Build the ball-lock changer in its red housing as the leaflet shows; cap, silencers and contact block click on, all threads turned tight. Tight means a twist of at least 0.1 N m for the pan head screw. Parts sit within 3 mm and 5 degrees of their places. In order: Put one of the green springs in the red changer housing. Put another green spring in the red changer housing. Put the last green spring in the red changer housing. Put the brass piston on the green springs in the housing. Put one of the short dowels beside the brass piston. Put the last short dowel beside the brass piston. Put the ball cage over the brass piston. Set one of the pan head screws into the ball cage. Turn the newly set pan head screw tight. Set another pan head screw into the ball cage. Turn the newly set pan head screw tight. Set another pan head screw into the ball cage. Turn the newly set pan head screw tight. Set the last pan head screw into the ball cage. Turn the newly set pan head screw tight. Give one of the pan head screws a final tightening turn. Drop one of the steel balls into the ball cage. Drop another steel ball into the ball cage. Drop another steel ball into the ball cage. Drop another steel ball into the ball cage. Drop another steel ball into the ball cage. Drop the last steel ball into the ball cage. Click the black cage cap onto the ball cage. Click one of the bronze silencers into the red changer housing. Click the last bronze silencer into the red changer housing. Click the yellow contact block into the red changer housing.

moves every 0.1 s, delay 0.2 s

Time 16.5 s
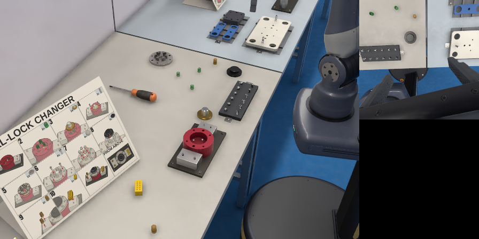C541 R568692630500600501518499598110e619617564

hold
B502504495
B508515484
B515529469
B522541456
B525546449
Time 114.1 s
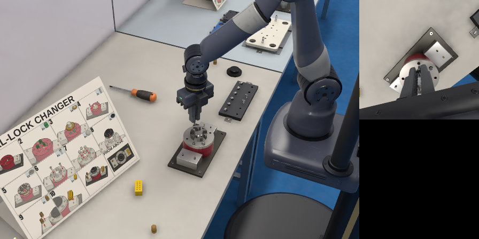C541 R512741523499600501582500558009e571622525

hold
hold
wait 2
R500501501
R500502501
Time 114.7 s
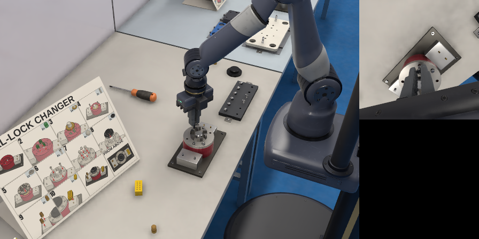C541 R512744523499600500582501558009e569623525

R501503500
R501504500
R501505500
R501505501
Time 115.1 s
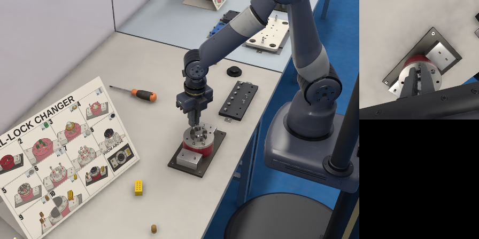C541 R512745523499600500582501558009e568623525

R501504501
R500504501
R500505500
R501505500
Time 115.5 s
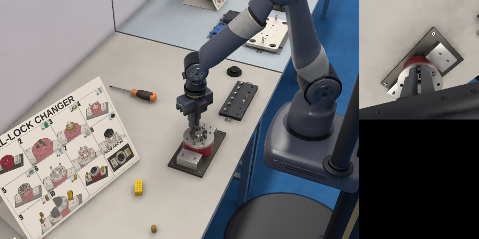C541 R512747523499600500582501558009e567624525

hold
hold
R501500500
hold
hold
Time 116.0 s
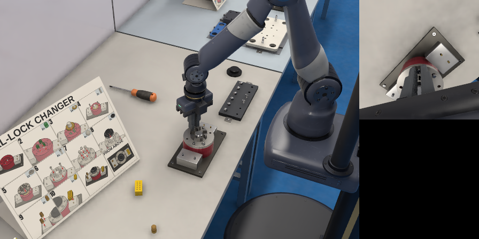C541 R512749523499600500582501558009e565625525

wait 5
R501499500500500500510
R501499500500500500507
hold
R497500504500496500500
R492501509500490500500
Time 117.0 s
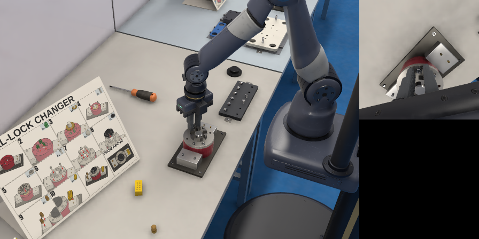C541 R512748523499600500582501558016e566625525

R493501512500485500500
R499501512500482500500
R504501511500481500500
R506500511500481500500
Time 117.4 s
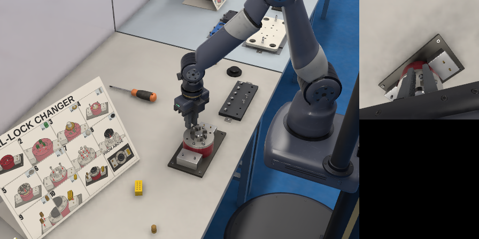C541 R509749526499600500573500568016e564625526

R506500507500482500500
R505500503500484500500
R503500499500488500500
R501500497
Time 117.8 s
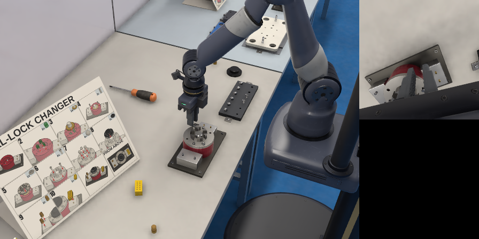C541 R511749530499600500551500586017e565625528

R506500494
R515500491
R519500491
R513500495
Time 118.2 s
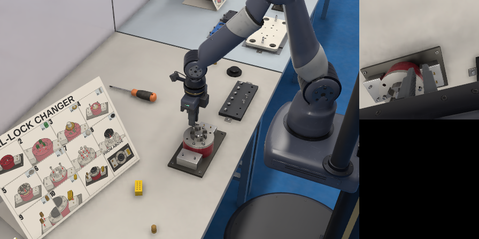C541 R511749529498600501542500591015e565625527

R500500502
R487500507
R484500507
R491500501
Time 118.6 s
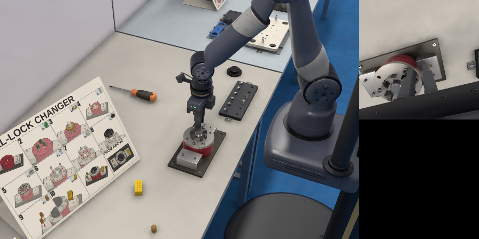C541 R516749528499600501542500591016e568624527

R503501495
R515500491
R518500491
R514500495
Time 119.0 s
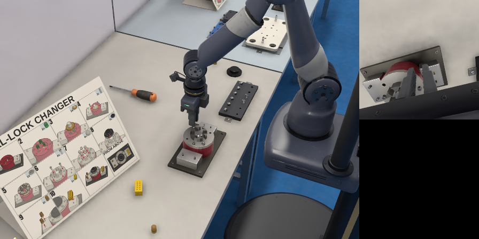C541 R512749529499600501542500591015e565625527

R500500502
R489500507
R485500506
R491500501
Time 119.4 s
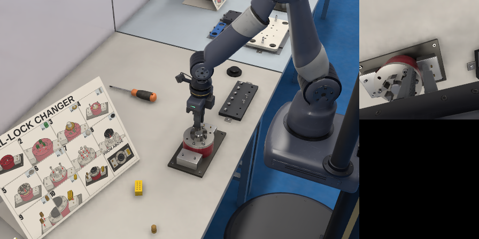C541 R515749528499600501542500591016e567624527

R502500495
R514500491
R518500491
R514500495
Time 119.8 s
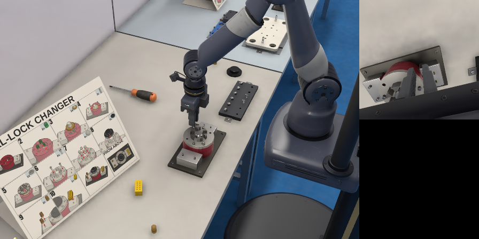C541 R512749529499600501542500591015e565625527

R501500502
R488500507
R485500506
R492500501
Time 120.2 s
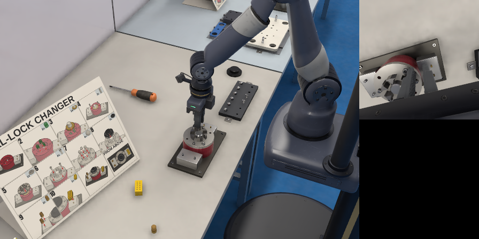C541 R516749528499600501542500591016e568624527

R502500495
R513500491
R517500491
R514500495
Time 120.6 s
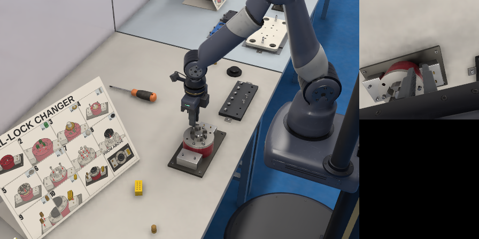C541 R512749529499600500542500591015e565625527

R502500501
R489500507
R484500507
R491500501
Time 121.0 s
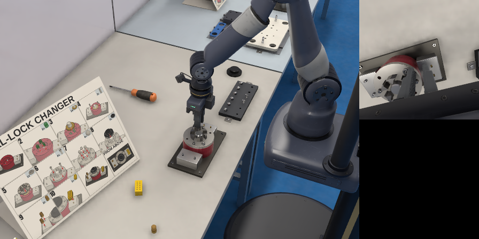C541 R516749528499600501542500591016e567624527

R503500495
R515500491
R519500491
R512500496
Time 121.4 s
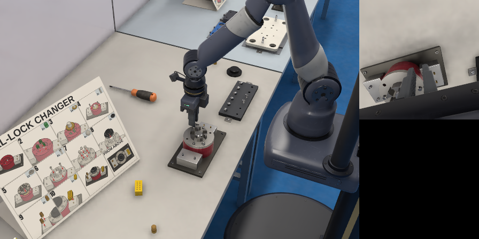C541 R511749529499600501542500591015e565625527

R500500502
R488500507
R485500506
R492500501
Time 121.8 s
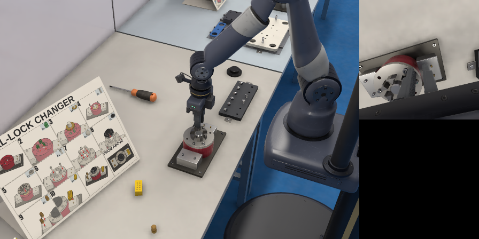C541 R515749528499600500542500591016e567624527

R503500495
R514500491
R518500491
R512500496
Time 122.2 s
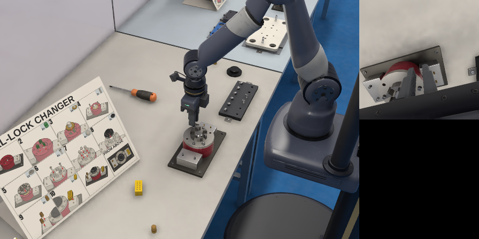C541 R512749529499600500542500591015e565625527

R500500502
R488500507
R485500506
R491500501
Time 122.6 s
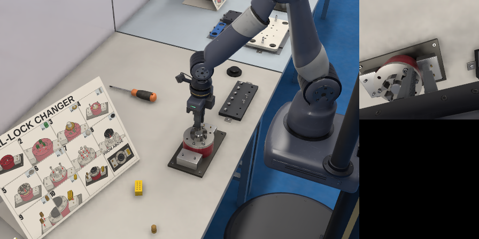C541 R515749528499600501542500591016e567624527

R502500496
R514500491
R519500491
R514500495
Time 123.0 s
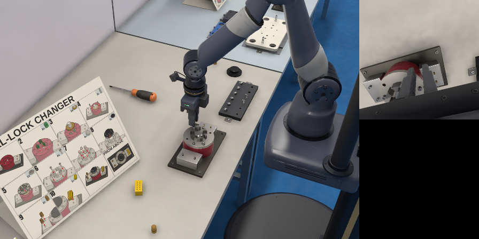C541 R512749529499600500542500591015e565625527

R501500502
R488500507
R485500506
R492500501
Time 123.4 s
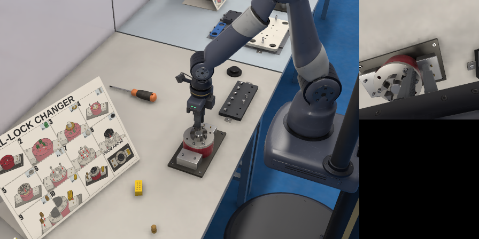C541 R515749528499600501542500591016e568624527

R502500496
R514500491
R517499491
R511496495500500500485
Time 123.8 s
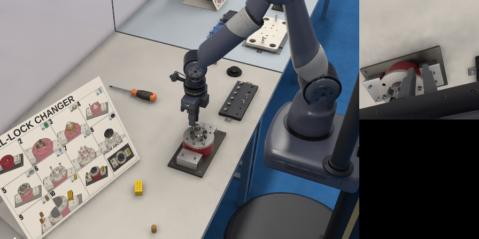C541 R512749529499600500542500591015e565625527

R500495496
R491495492
R489498491
R492501492
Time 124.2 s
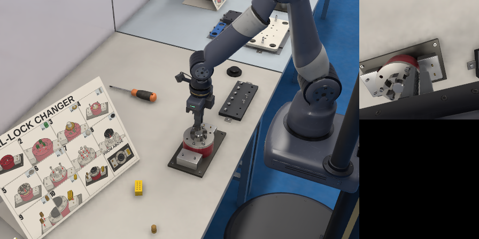C541 R515748527498600501542500591002e568623526

R497501495
hold
R501500500
hold
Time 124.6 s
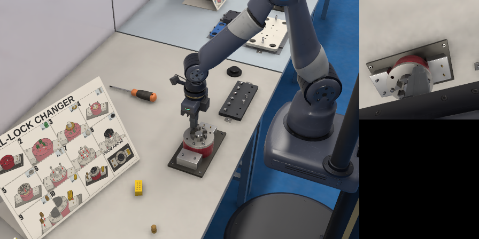C541 R511748523499600501542500591000e566624525

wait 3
R501499501
hold
hold
R501500501
R501501501
R501502501
R501503500
R501505500
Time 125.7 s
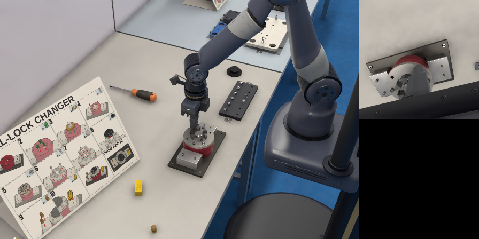C541 R511748523499600501542500591000e566624525

R501508500
R501511500
R501514500
R501517500500503499500
R501517500500519499500
R501517501500537499500
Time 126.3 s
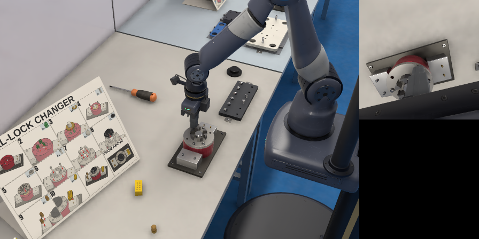C541 R511748523498600501542500591000e566624525

R501517501500545499500
R500517500500547500500
R500517500500547500500
R500517501500543500500
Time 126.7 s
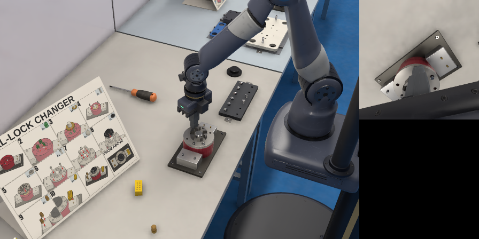C541 R512748523499600501578500563000e565625525

R499517501500527500500
R499517501
hold
R499517501501501499500
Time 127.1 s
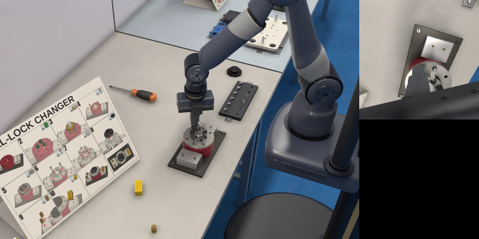C541 R512748523499600500599501511000e565625525

hold
hold
R499517501500514500500
R499517501500527500500
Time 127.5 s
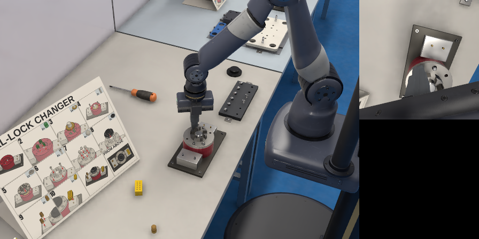C541 R512748523500600501600500509000e565625525

R499517501501521500500
hold
hold
hold
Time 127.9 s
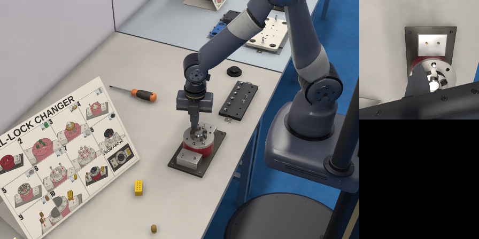C541 R512748523500600501599500484000e565625525

R499517501500515500500
R499517501501527500500
R499517501501520500500
hold
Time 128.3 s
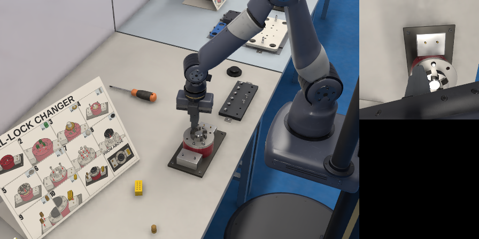C541 R512748523500600500597500475000e565625525

hold
R499508502
R499499502
R499487502
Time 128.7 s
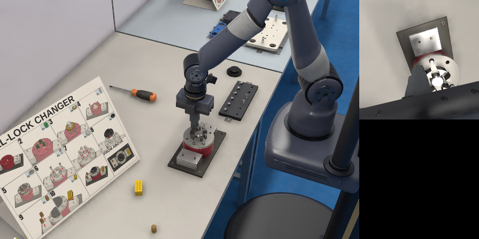C541 R512748523500600501591500459000e565625525

R501477503500501501524
R512477512500500501500
R522484521500497500500
R521493521500490500500
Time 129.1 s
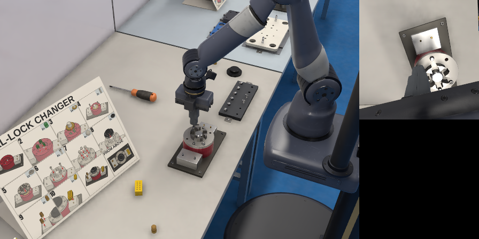C541 R512743524500600501591500458003e569623525

R516500517500484500500
R516504517500481500500
R520505520500481500500
R525506524500481500500
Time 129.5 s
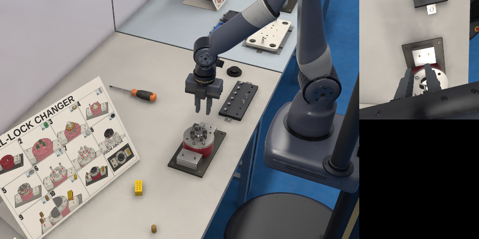C541 R520739532500600501596500471024e578619528

R527508527500481500500
R528509528500481500500
R528509528500481500500
R528508528500481500500
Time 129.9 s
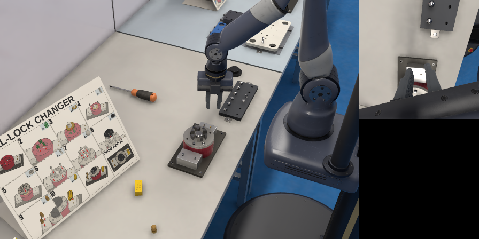C541 R530742542499600501600501500024e583618531

R528508529501480500500
R527508528501480499500
R526508526500481499500
R522508522500481500500
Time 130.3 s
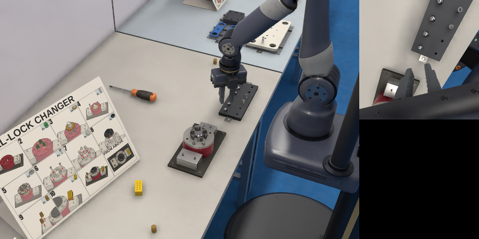C541 R542745554499600501596501528024e586617535

R518507518500481500500
R517508518501483500500
R519510519501487500500
R517514517500493500500
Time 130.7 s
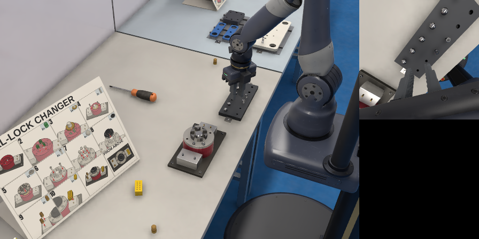C541 R551749564499600500584501555024e588618540

R513516514
R507511508
hold
R501500500
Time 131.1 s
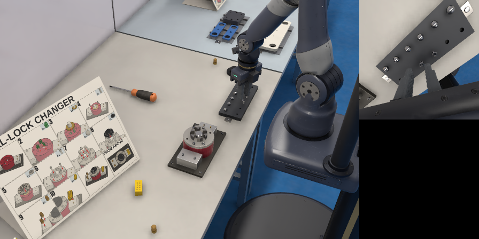C541 R558755571499600500576501565024e585620547

hold
R501501500
R500508500
R500515500
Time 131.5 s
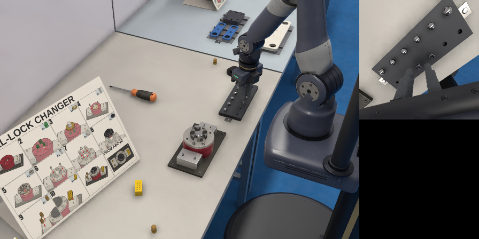C541 R559755572499600501576500565024e585620548

R500512500
hold
hold
R500499500500500500476
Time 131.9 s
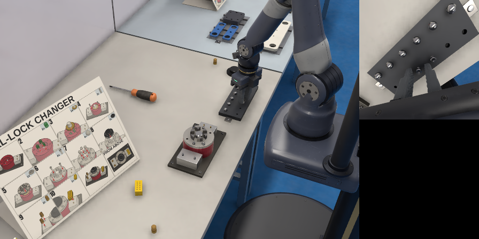C541 R559760572499600500576500565024e581622551

hold
hold
R501500500
hold
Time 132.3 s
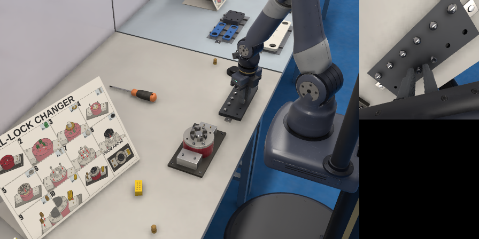C541 R559760572499600501576500565012e581622551

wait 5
R500500499
hold
hold
hold
